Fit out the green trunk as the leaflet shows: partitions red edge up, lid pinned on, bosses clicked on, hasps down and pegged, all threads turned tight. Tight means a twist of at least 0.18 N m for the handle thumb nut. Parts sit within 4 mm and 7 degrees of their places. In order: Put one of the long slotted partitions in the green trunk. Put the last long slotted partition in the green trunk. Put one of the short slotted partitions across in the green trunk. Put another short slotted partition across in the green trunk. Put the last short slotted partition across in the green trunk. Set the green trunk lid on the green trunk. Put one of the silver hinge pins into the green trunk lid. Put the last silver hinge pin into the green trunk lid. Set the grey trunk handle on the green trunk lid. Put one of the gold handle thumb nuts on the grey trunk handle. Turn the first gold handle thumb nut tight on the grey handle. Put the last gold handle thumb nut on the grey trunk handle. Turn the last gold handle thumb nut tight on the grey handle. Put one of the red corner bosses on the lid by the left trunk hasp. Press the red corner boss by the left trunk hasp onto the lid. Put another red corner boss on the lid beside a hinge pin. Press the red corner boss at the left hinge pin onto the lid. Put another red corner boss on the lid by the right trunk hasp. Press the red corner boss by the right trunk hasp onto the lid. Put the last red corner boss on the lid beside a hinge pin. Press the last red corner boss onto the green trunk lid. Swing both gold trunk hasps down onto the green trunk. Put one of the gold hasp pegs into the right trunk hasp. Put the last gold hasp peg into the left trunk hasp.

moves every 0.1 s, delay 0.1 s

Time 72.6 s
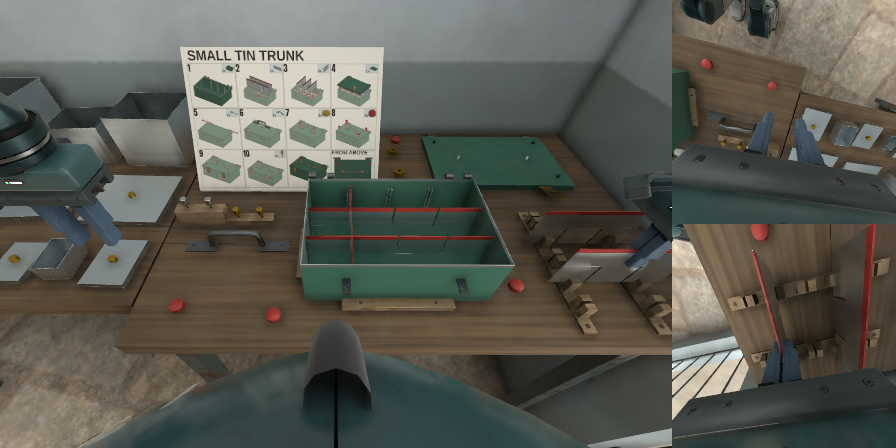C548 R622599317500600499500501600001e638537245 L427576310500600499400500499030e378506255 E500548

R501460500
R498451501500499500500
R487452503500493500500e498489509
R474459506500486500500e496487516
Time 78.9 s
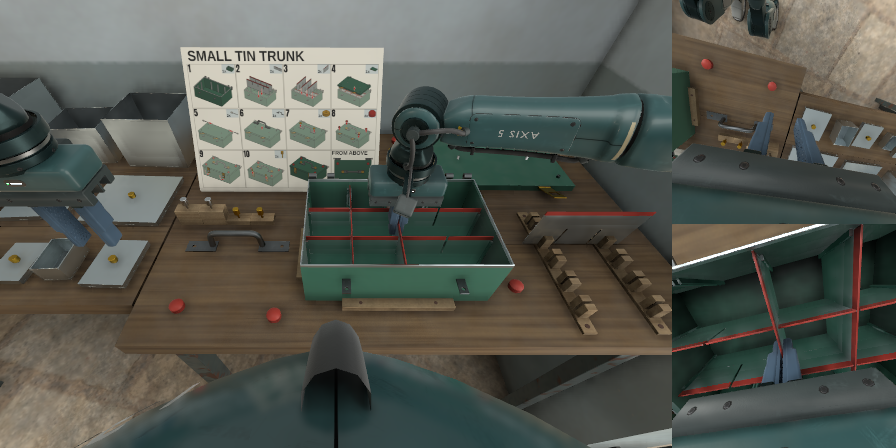C548 R531604337500600500400500500001e597536303 L427576310500600499400500499030e378506255 E500548

R500501500
hold
hold
R500501500500500500519
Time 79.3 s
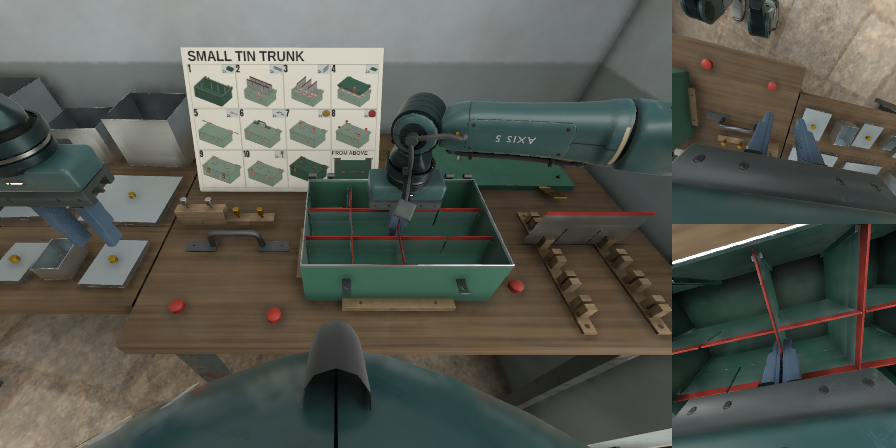C548 R531605337500600500400500500001e597537303 L427576310500600499400500499030e378506255 E500548

hold
hold
hold
hold
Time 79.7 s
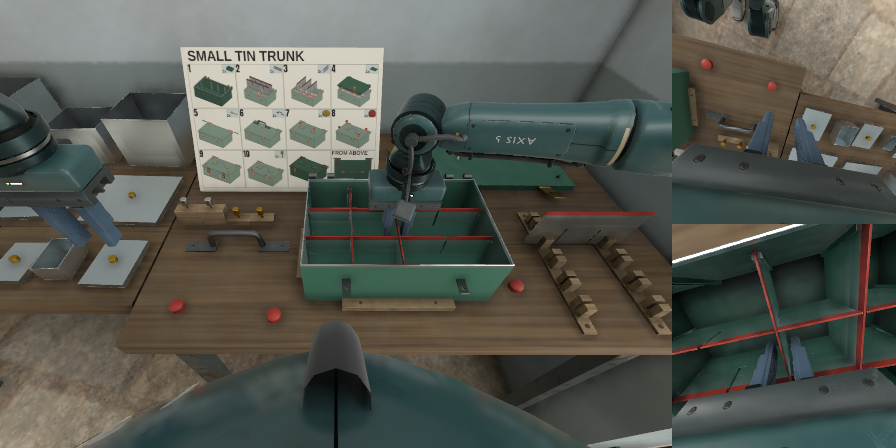C548 R531605337500600500400500500020e597537303 L427576310500600499400500499030e378506255 E500548

hold
hold
hold
R500490500
R501478500500500500508
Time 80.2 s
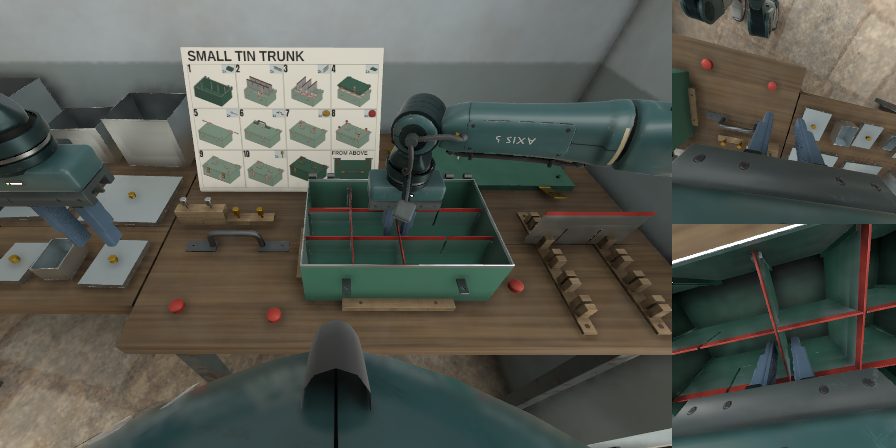C548 R531605337500600500400500500020e597537303 L427576310500600499400500499030e378506255 E500548

R504464501500502500500e506480496
R512457501500506500500e508476494
R530467501500515500500
R548484502499524500500
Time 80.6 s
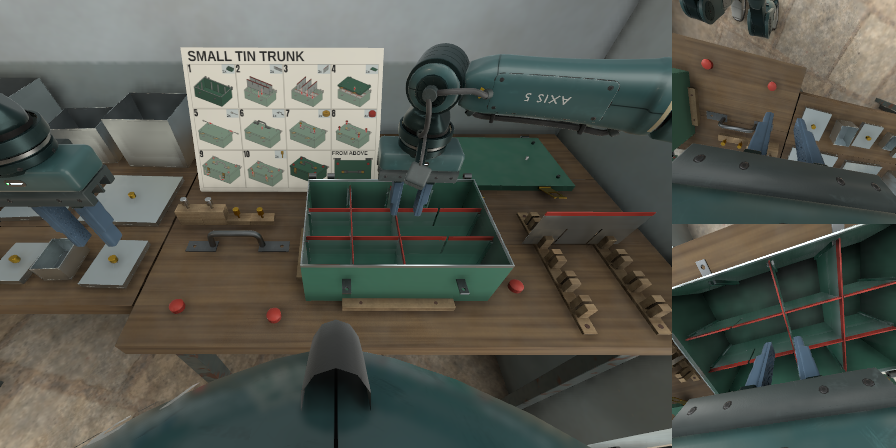C548 R535589337500600500400500507028e599529301 L427576310500600499400500499030e378507255 E500548

R557495503499528500500
R558499503500528500500
R559500503500529500500
R558501502500529499500
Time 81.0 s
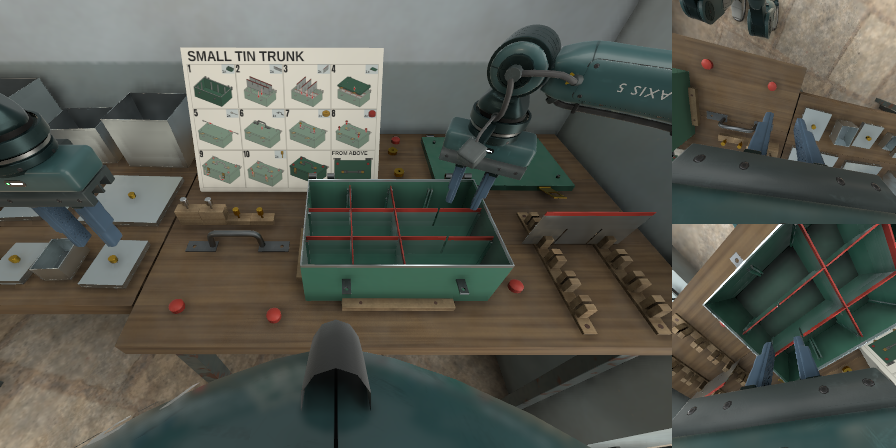C548 R560587338500600500412500547028e614529290 L427576310500600499400500499030e378507255 E500548

R559501503499529499500e522500474
R558500503499528500500e519499475
R558499503500528500500
R557500502500528499500
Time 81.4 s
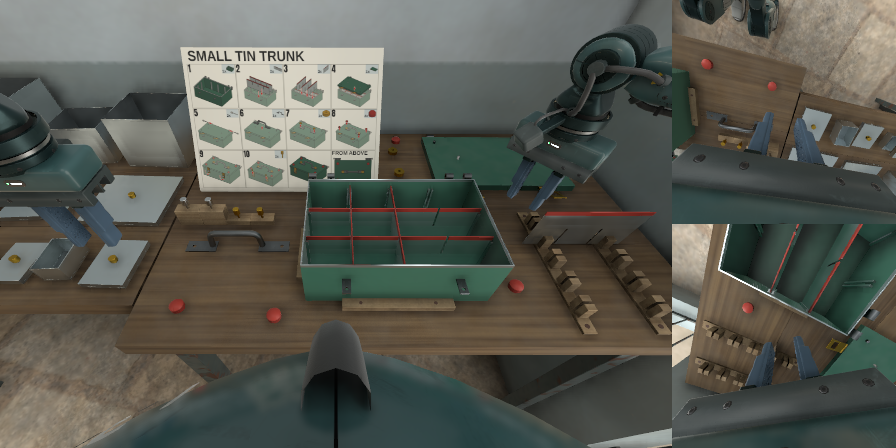C548 R585587339499600499441501581028e625529278 L427576310500600499400500499030e378507255 E500548

R557500502500529499500
R558500503500529499500
R556501502500527499500
R549503502500524500500
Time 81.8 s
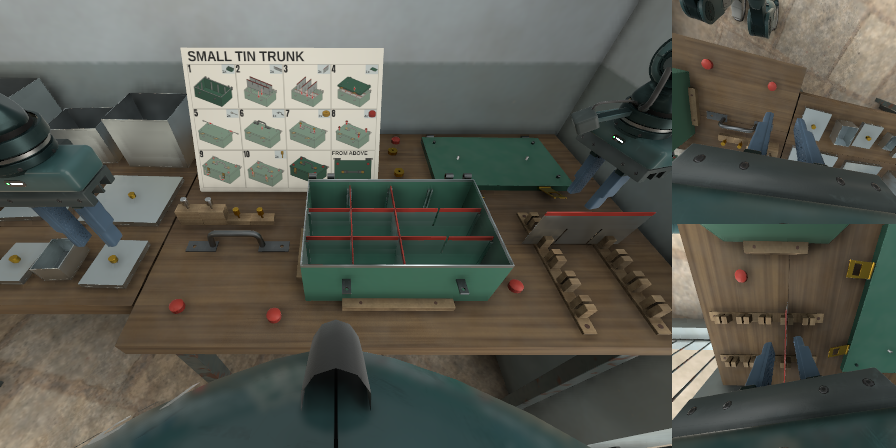C548 R611587340500600499481501598028e630531270 L427576310500600499400500499030e378507255 E500548

R531510501500515500500
R513515500500506499500
R503511500
hold
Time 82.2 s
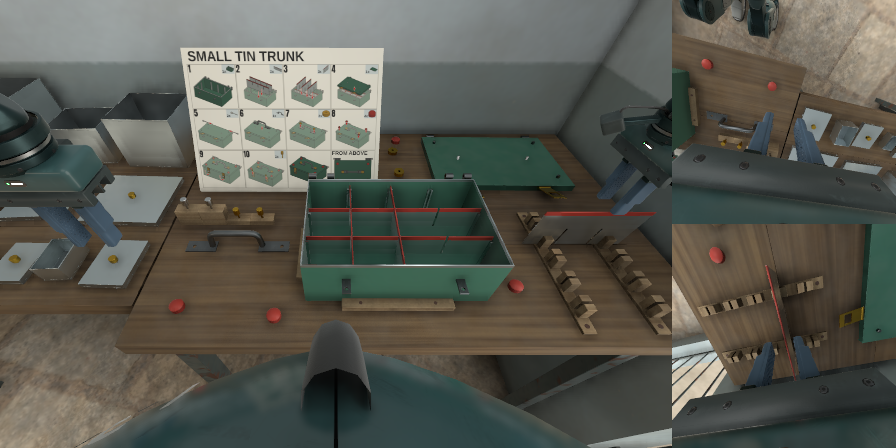C548 R622591341500600499500501600028e631533267 L427576310500600499400500499030e378506255 E500548

R500500500500500500500
R499500500
hold
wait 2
R501507501
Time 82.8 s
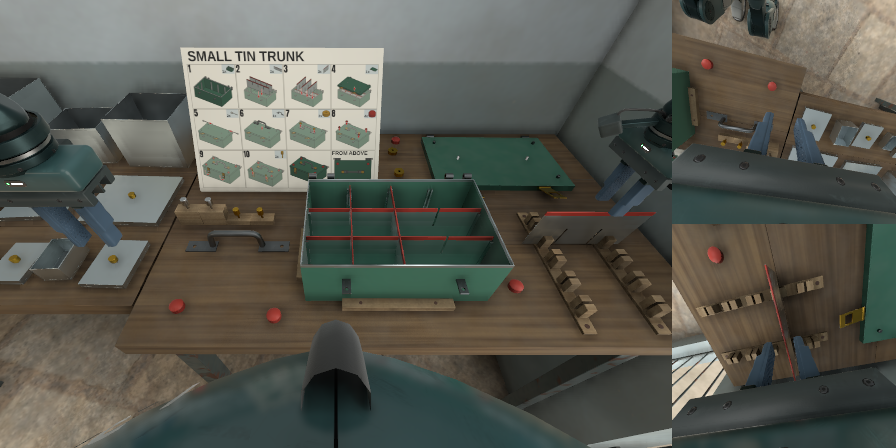C548 R622591341500600499500501600028e631533267 L427576310500600499400500499030e378506255 E500548

R501514502
R501520502
R500523501e498502503
R500521500
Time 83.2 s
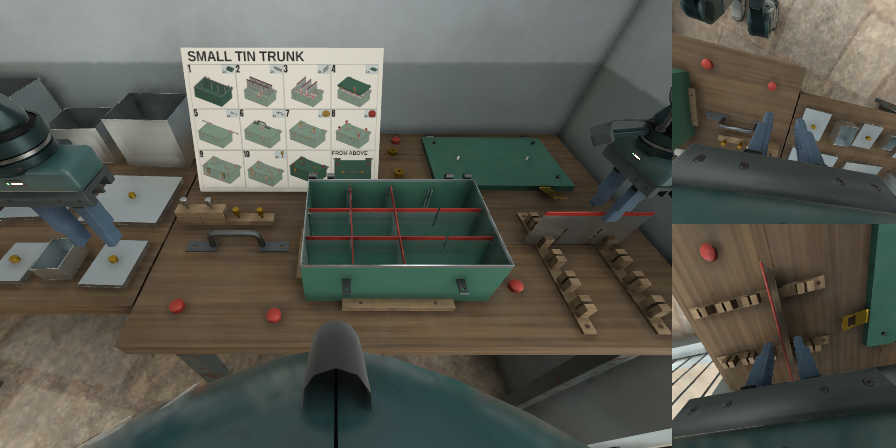C548 R622597341500600498500502600028e631535268 L427576310500600499400500499030e378506255 E500548

R500516500
R500510500
R500503500
hold
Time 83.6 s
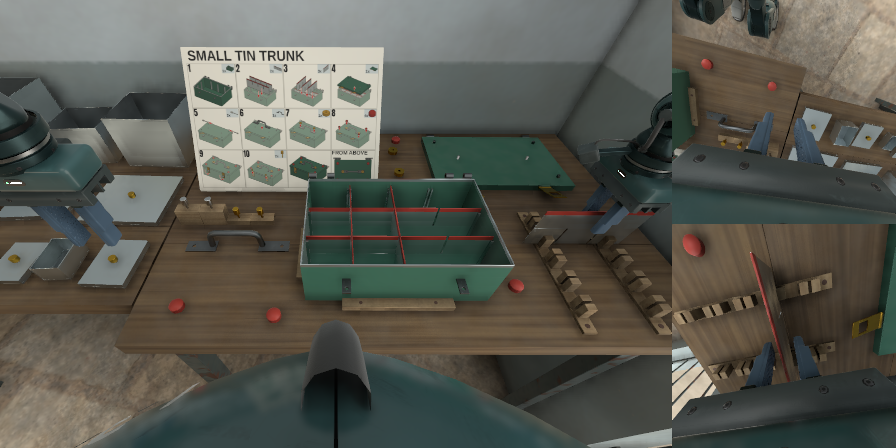C548 R622604341500600499500501600028e630535269 L427576310500600499400500499030e378506255 E500548

R500500500500500500472
R500500500
hold
hold
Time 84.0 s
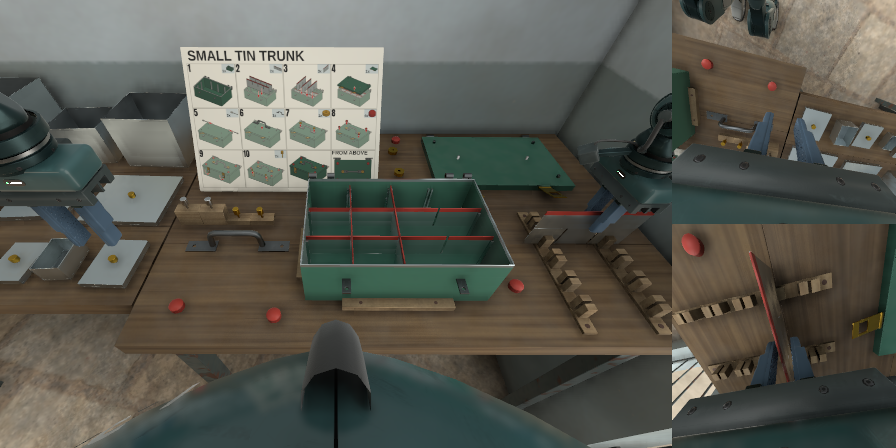C548 R622604341500600499500501600015e630536269 L427576310500600499400500499030e378506255 E500548

hold
hold
R500500499500500500500
hold
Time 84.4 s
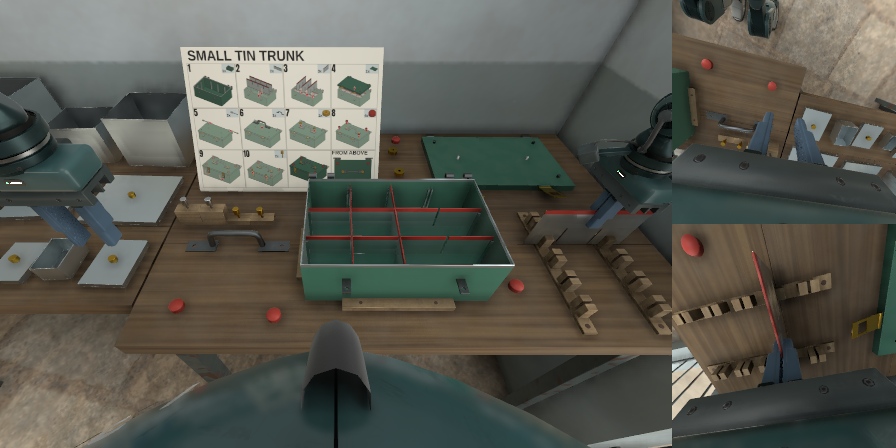C548 R622604341500600499500501600001e630535269 L427576310500600499400500499030e378506255 E500548

hold
R500492499
R500483499
R500475499
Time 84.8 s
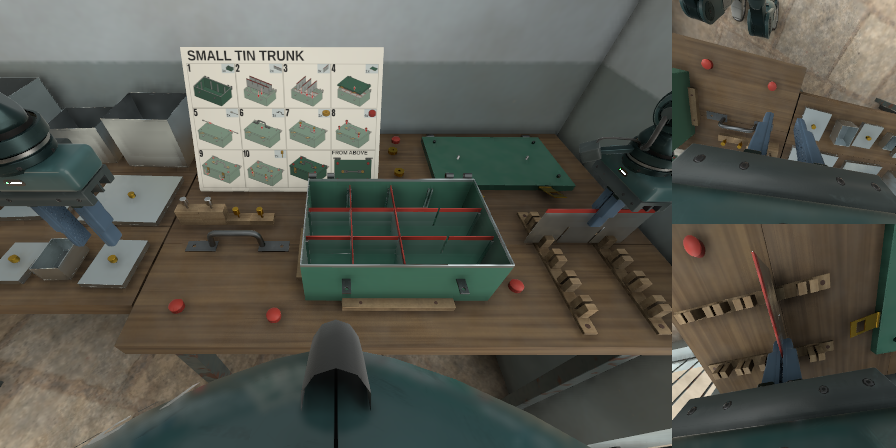C548 R622603341500600499500501600001e631535268 L427576310500600499400500499030e378506255 E500548

R500471499
R500460500
R498451501500499500500
R489452500500493500500
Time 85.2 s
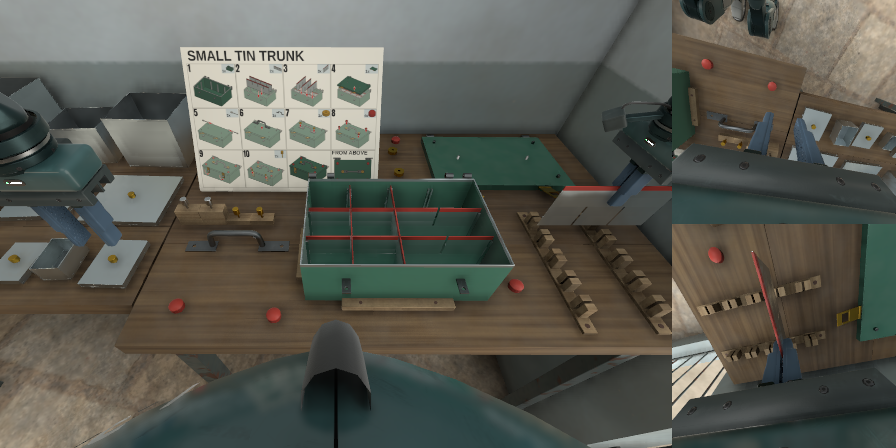C548 R622587341500600499500501600001e631532268 L427576310500600499400500499030e378506255 E500548

R479459499500485500500
R468476498499476500500
R460491498499471500500
R458500498500469500500e495494508
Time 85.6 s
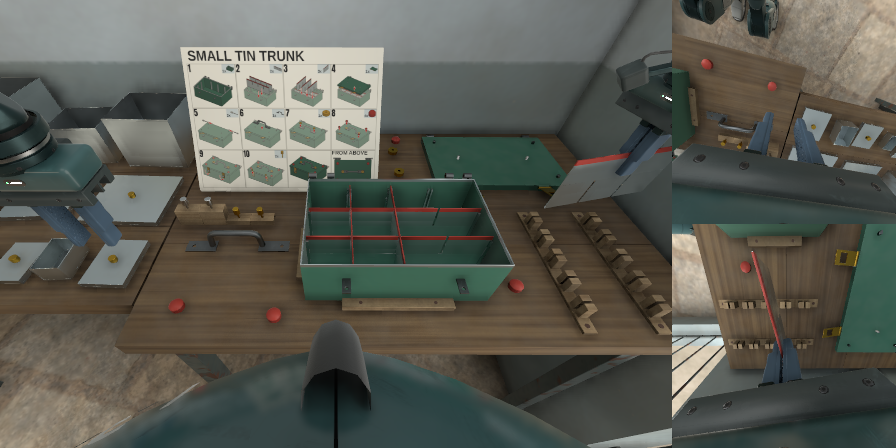C548 R614572341500600499478501598001e630528269 L427576310500600499400500499030e378506255 E500548

R457500498500469501500
R457500497500469501500
R457501497500469501500
R458500497500469500500
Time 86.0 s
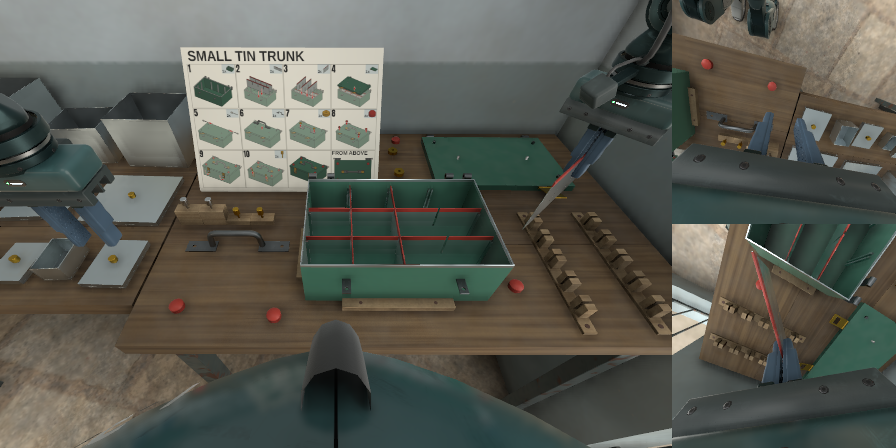C548 R595572340500600499436501577001e627526273 L427576310500600499400500499030e378506255 E500548

R457499497500469500500
R457500497500469500500
R458500497500469501500
R457500497499469501500
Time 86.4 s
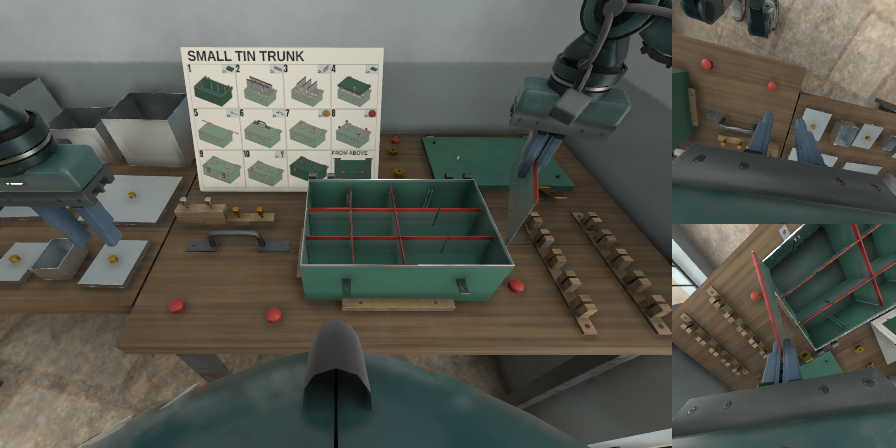C548 R574573338501600499406501533001e622525280 L427576310500600499400500499030e378506255 E500548

R457500497500469500500e481494520
R459500497500470500500
R464500497500473501500
R476506499500483501500
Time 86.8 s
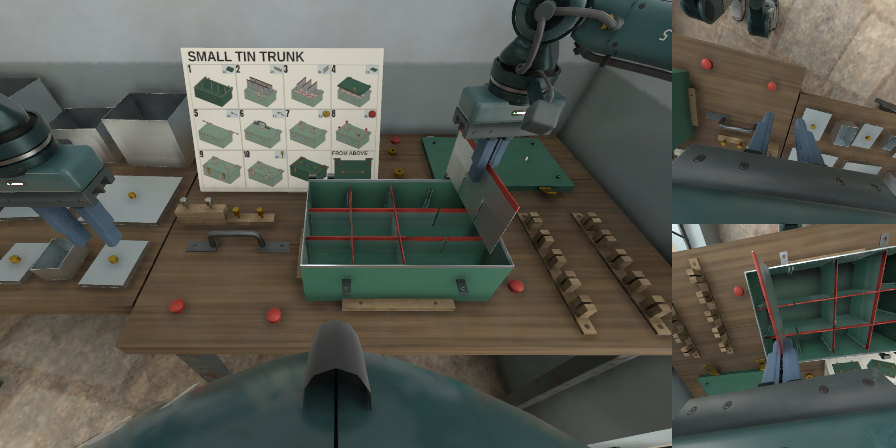C548 R558573337501600499400501492001e614524289 L427576310500600499400500499030e378506255 E500548

R488510499500491500500
R496508500
R499502500
hold
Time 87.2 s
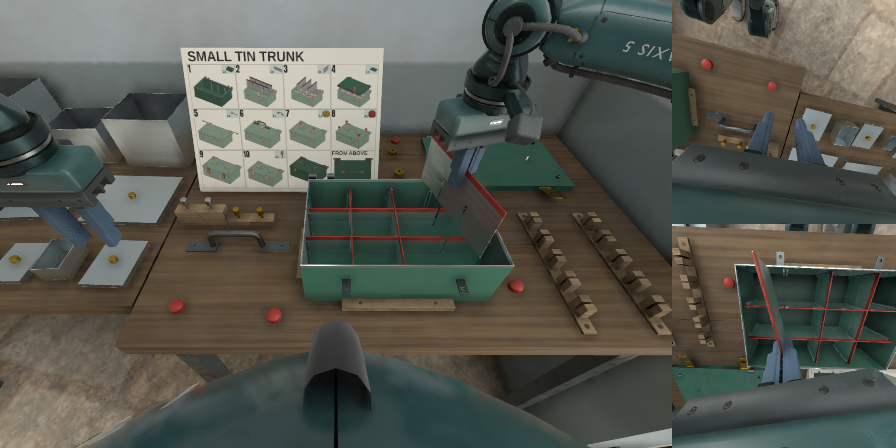C548 R551576337500600499403500475001e611525292 L427576310500600499400500499030e378506255 E500548

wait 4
R500501500
R500503500
R500505500
R500506500
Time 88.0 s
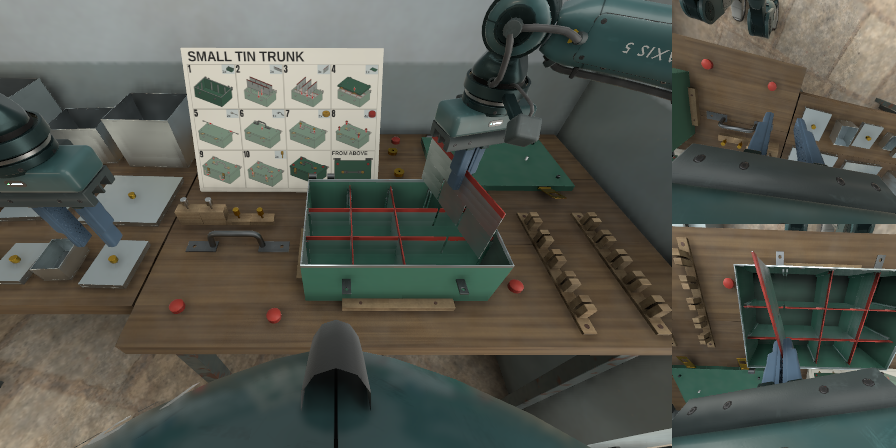C548 R551576337500600499403500475001e611525292 L427576310500600499400500499030e378506255 E500548

R500506500
R500506500501501500500
R500505500501507500500
R501504500500514500500
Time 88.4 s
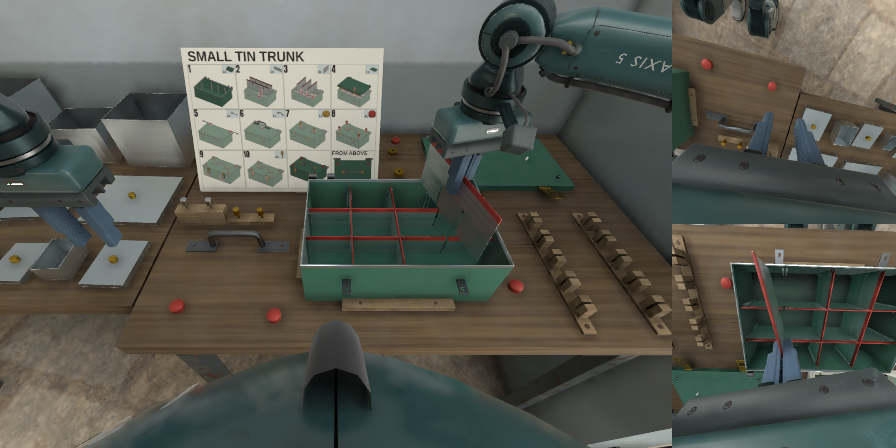C548 R551579337500600500403500476001e611526292 L427576310500600499400500499030e378506255 E500548

R501503500500517500500
R500502500500516500500
R500502500500509500500
R500504500
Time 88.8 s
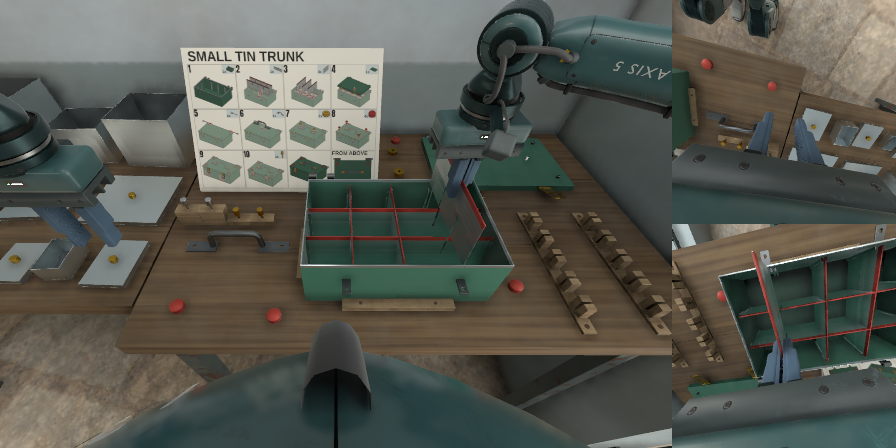C548 R551580337500600500400500498001e611527292 L427576310500600499400500499030e378506255 E500548

R500506500
R500508500
R500509500
R500508500
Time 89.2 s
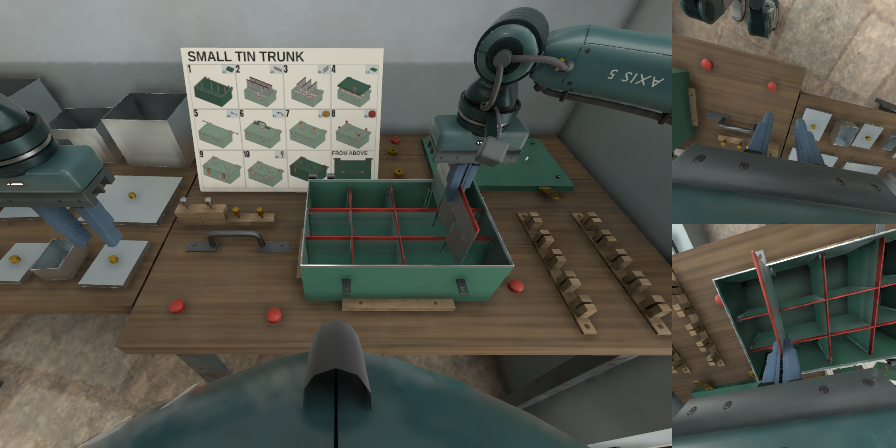C548 R551582337500600500400500500001e611528293 L427576310500600499400500499030e378506255 E500548

R500504500
hold
R500500500
hold
R500501500
R500508500e500500500
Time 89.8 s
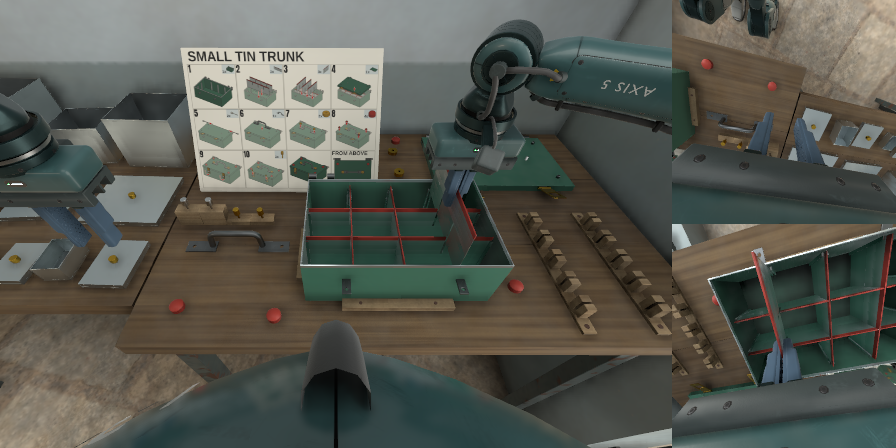C548 R551585337500600500400500500001e611529293 L427576310500600499400500499030e378506255 E500548

R500516500e499503501
R500518500
R500516499
R500513499
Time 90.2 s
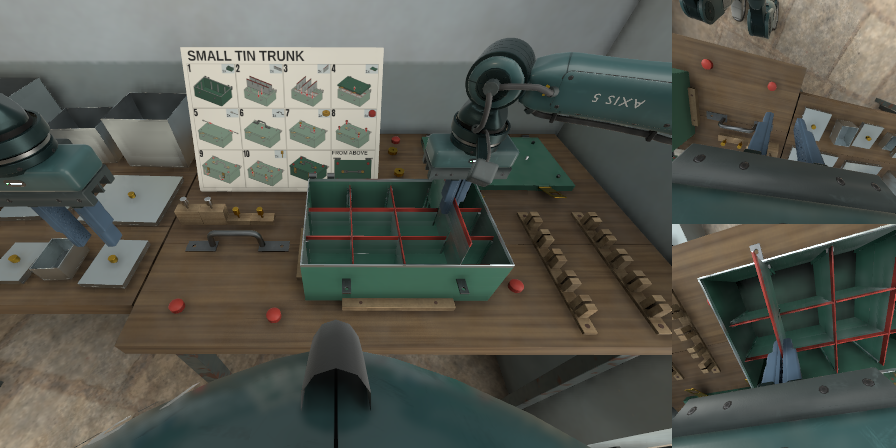C548 R551589337500600500400500500001e611530293 L427576310500600499400500499030e378506255 E500548

R500510500
hold
R500501500
R500500500
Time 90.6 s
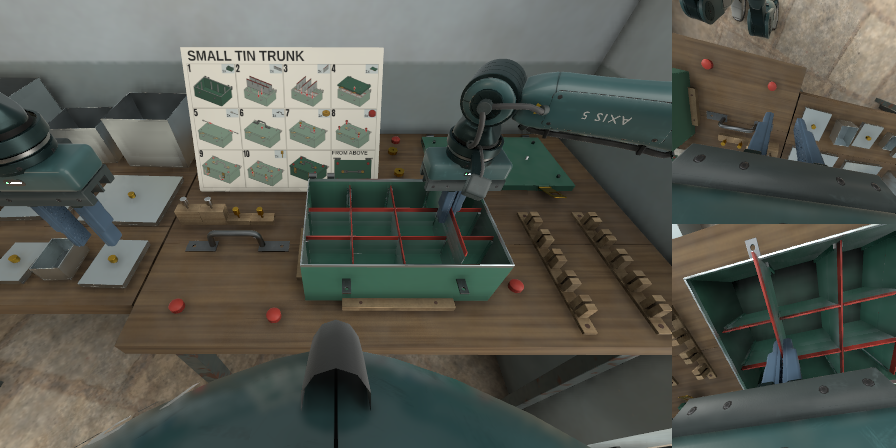C548 R551595336500600500400500500001e611532293 L427576310500600499400500499030e378506255 E500548

hold
R500501500
R500509500
R500516500
R500518500
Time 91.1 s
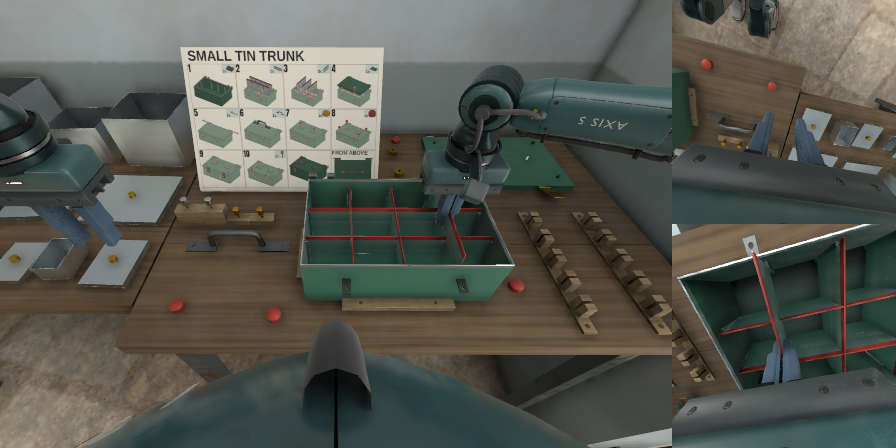C548 R551598336500600500400500500001e611533293 L427576310500600499400500499030e378506255 E500548

R500517500
R500514500
R500510500
R500505500
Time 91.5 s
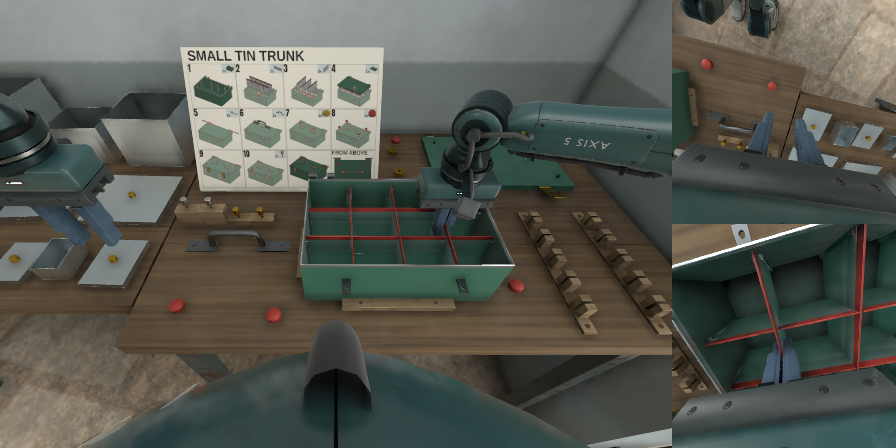C548 R551604336500600500400500500001e611536294 L427576310500600499400500499030e378506255 E500548

hold
hold
R500501500500500500519
hold
hold
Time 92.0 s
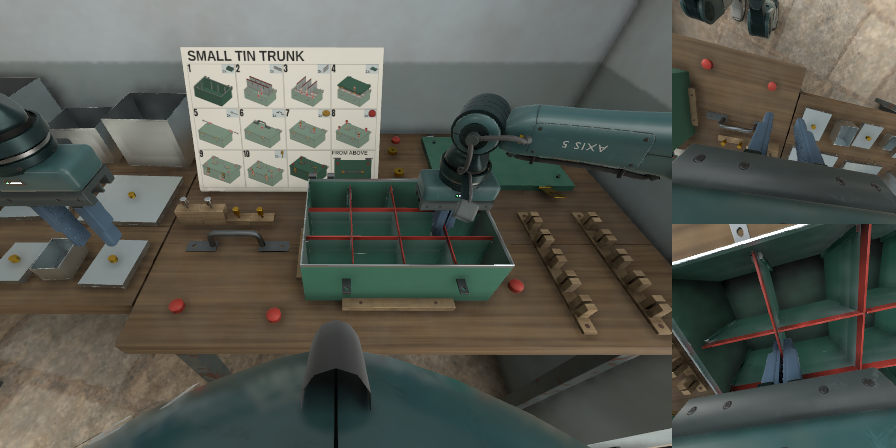C548 R551605336500600500400500500006e611537294 L427576310500600499400500499030e378506255 E500548

hold
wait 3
L499500500500499500500
L496499501500498499500
L493498501501496499500
